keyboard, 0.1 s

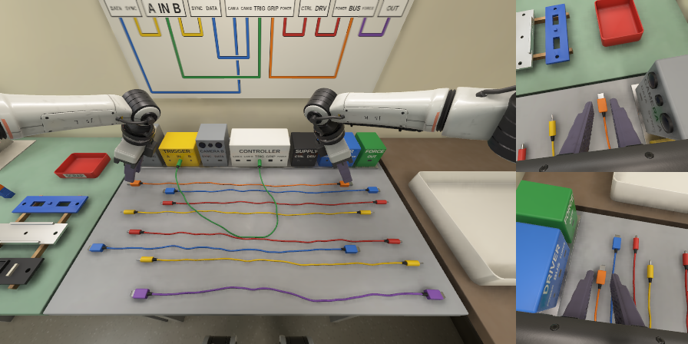R 269 442 392, 50 87 0, 1 0 -100, 30. L -388 444 395, -50 87 2, 3 -1 100, 30. Base. Head 0 48. Camera 499, 0 74 67, 100 0 0

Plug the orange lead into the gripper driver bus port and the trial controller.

R> d2 f3 L> a2 f3 q1
